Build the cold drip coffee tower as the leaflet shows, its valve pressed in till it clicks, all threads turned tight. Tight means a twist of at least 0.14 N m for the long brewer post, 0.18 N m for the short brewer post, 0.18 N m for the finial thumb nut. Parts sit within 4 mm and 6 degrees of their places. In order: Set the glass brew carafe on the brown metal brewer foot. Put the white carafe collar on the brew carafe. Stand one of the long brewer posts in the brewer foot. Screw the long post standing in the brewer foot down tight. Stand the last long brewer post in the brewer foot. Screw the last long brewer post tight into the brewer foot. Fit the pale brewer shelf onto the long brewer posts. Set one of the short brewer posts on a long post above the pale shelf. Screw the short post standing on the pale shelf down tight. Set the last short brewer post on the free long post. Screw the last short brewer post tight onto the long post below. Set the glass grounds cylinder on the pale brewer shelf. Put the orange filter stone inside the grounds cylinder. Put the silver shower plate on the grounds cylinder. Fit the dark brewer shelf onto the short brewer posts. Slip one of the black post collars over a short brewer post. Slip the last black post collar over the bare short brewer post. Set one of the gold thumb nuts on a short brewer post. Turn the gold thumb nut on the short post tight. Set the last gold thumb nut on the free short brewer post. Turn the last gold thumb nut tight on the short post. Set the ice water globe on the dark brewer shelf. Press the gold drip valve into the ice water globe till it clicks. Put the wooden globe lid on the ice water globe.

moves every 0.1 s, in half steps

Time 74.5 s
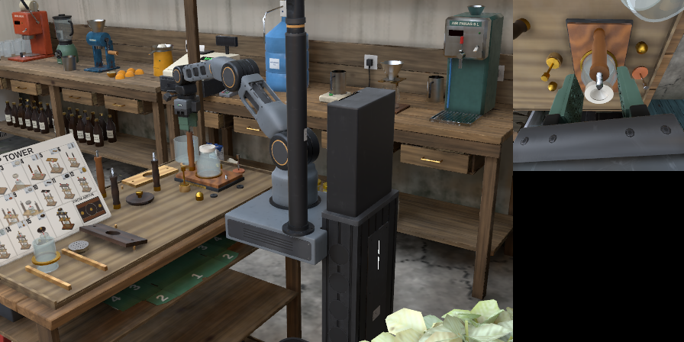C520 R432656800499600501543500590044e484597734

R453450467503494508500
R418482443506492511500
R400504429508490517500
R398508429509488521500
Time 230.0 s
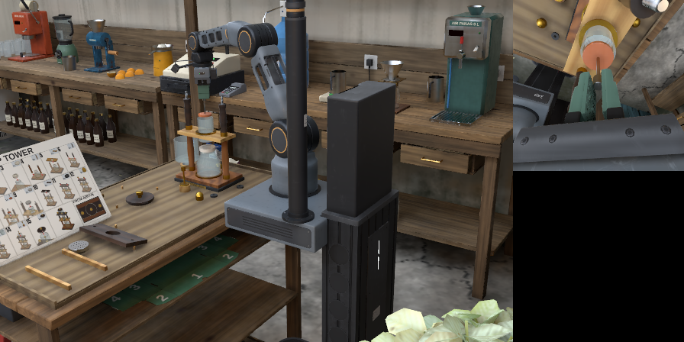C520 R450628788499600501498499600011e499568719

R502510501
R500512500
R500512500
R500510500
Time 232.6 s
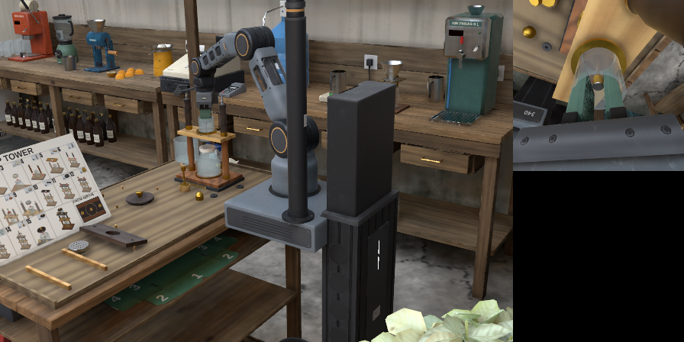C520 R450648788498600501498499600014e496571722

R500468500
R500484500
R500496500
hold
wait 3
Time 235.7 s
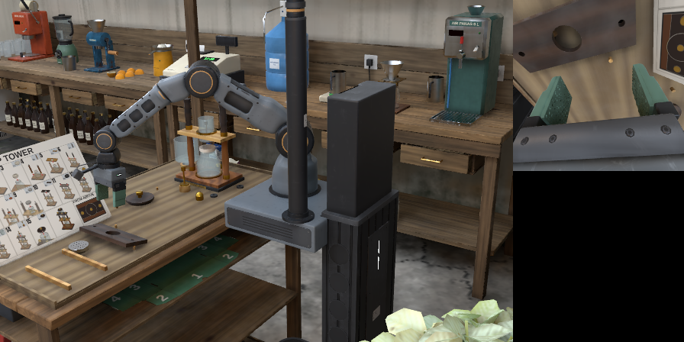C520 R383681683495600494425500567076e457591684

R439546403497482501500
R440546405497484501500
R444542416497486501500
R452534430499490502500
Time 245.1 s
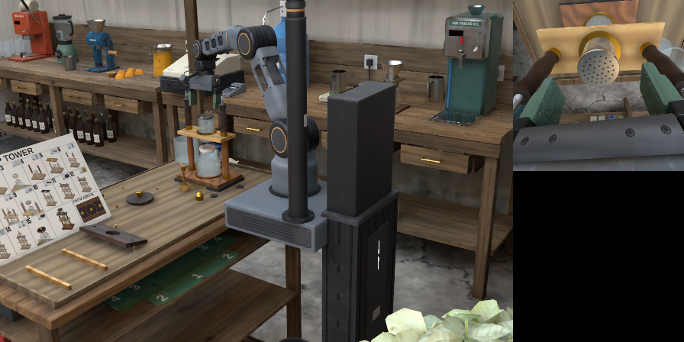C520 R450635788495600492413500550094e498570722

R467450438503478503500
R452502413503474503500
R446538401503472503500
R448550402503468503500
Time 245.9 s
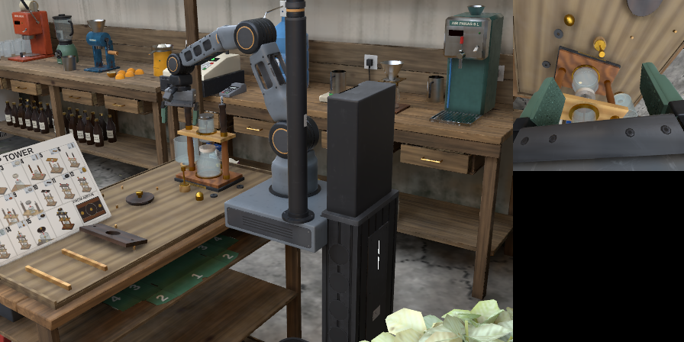C520 R430642751492600495401492506094e497563705

R450558407501462507500
R450558407501462507500
R449558405501460507500
R448556407501460509500
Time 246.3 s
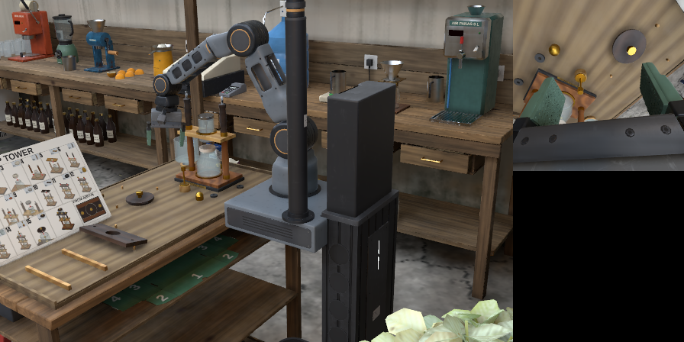C520 R420652733489599494402488481094e491564700

R450556407501460509500
R450556407499462508500
R451558405500464506500
R449558405500464506500
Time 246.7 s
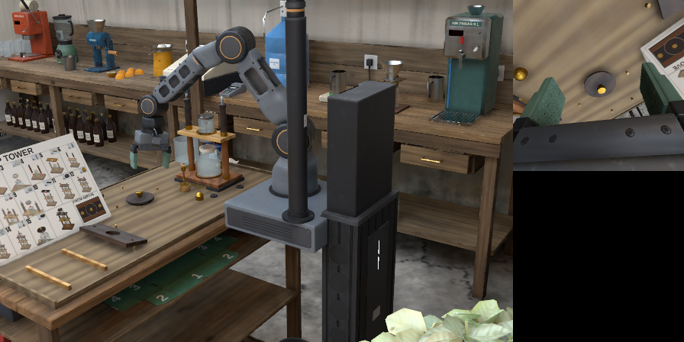C520 R409665713486599490413483454094e482569696

R449558405497466507500
R448558407497468507500
R448558407498470506500
R450556407498472506500
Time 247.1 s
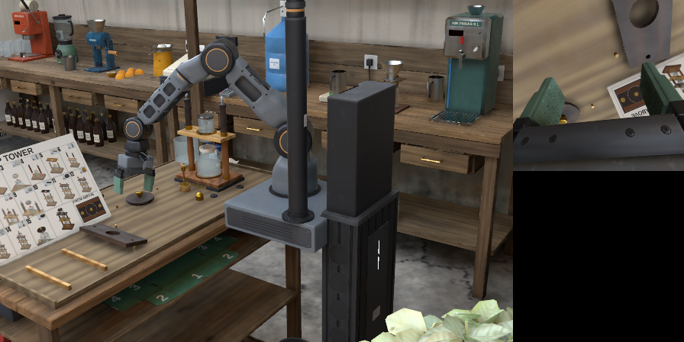C520 R397679691485598485429479432094e470577690

R451554410498476506500
R455550416496480505500
R466538438497486503500
R478524460499492502500
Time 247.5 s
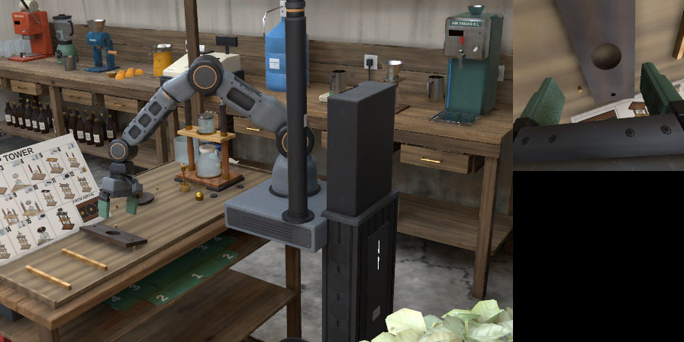C520 R388689673485597481441476423094e461586683

R487510484
R495502496
hold
hold
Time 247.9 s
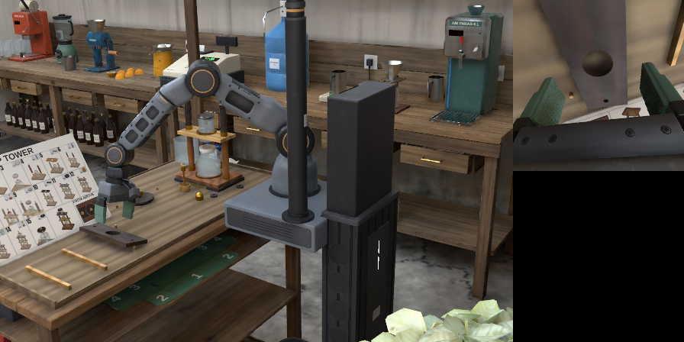C520 R387690671485597481442476422094e460588682

hold
hold
R497516501
R494532500
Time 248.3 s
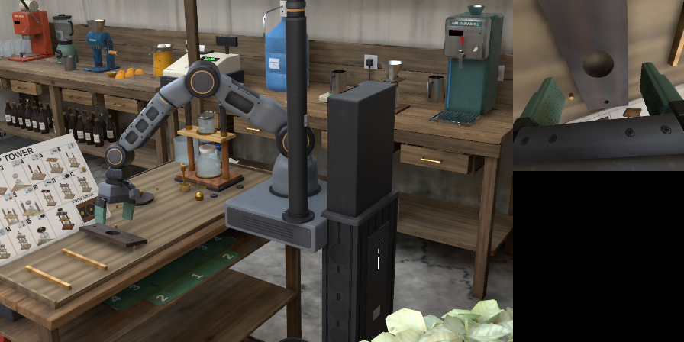C520 R387693671485597481442476422094e459589682

R492548494
R491552490498498499500
R495542491
R496526494500500500500
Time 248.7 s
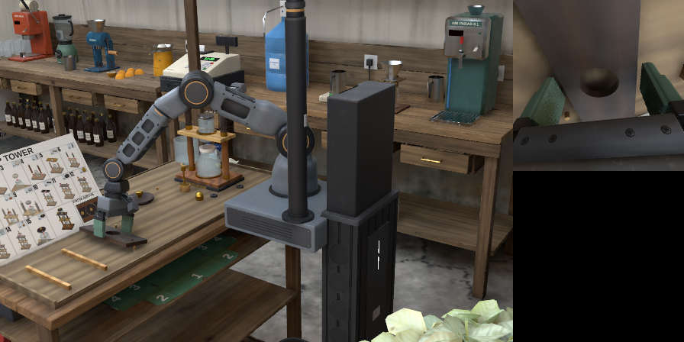C520 R385702670485597480443476422094e455596682

R499510497
hold
hold
R500502500500500500460
R500502500500500500460
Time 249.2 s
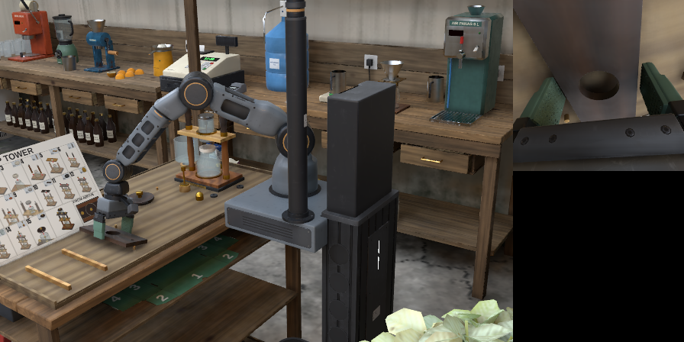C520 R385702669486597481442476422094e454597681

R500502500499500502460
hold
hold
R500500500500500500460
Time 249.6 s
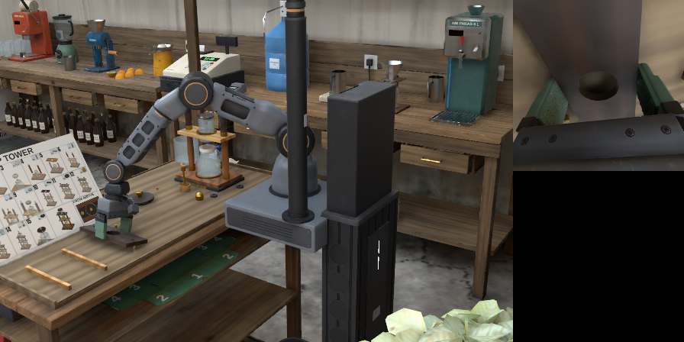C520 R385703669485597481443476422084e454597681

R500500500500500500490
R500500500500500500490
R500496500500500500490
R500488500
R501470503
R505448509
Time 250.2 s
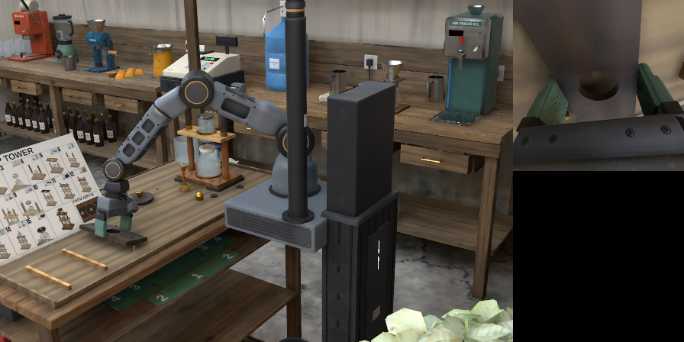C520 R385700670485597481442476422083e455595681

R518432529501500498500
R535426560
R547426583503500497500
R551426591504500495500
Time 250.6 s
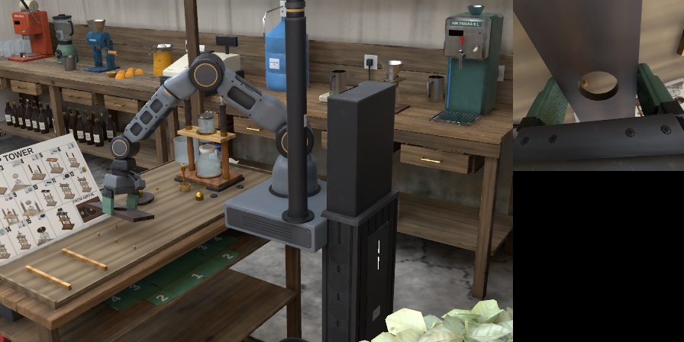C520 R391685681486597482442477422083e464583687

R553430590505500493500
R554432592506500496500
R556432593506500496500
R554430592507500494500
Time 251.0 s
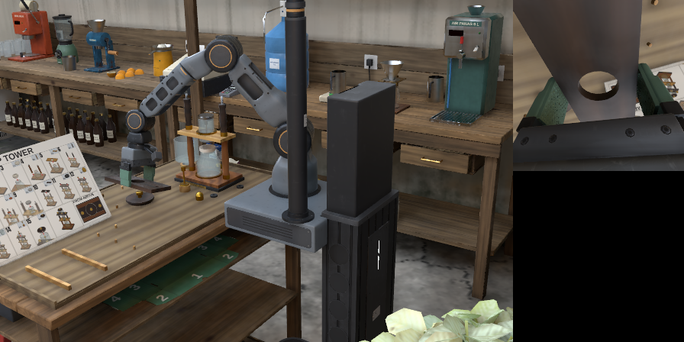C520 R403670700488598485442481421083e476572693

R554432592507500494500
R554432594507500494500
R554432594507500494500
R554432594507500494500
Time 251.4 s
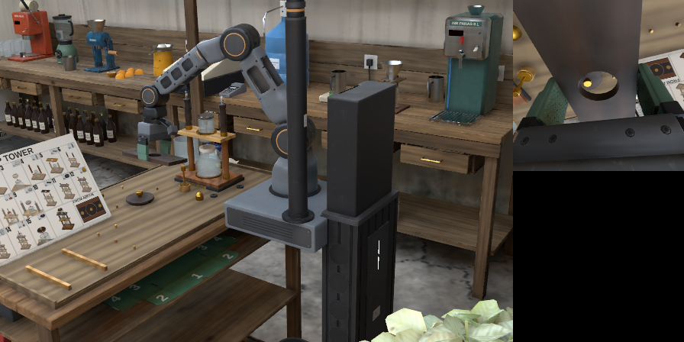C520 R413658717492599489441486420083e488565698

R554432594507500494500
R554430594507502494500
R554430594507502494500
R554432594507500494500
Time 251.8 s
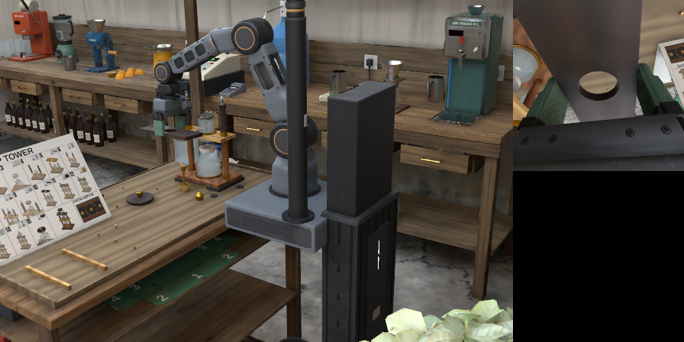C520 R425643736495600494440492420083e496562700

R554432594506500496500
R554430594506500496500
R552430592506500496500
R551436589506500496500
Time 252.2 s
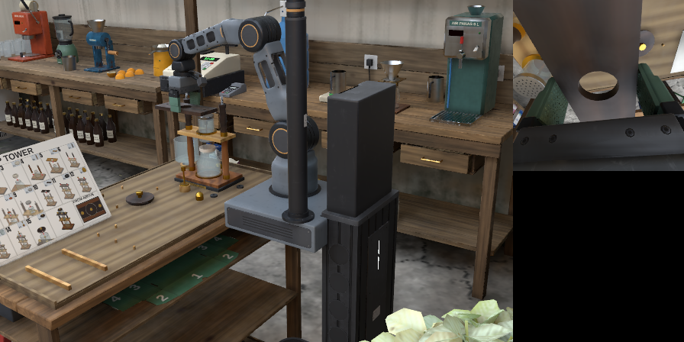C520 R438627758499600498440498420083e501561704

R542448574
R530462552
R516478529
R506492511501500498500
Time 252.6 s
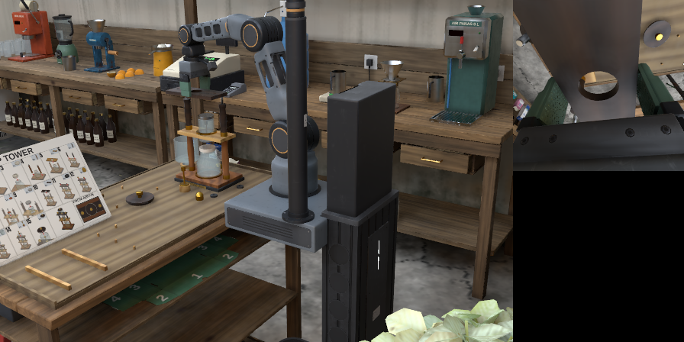C520 R445619769500600499440499420083e502562707

hold
hold
hold
R503500512
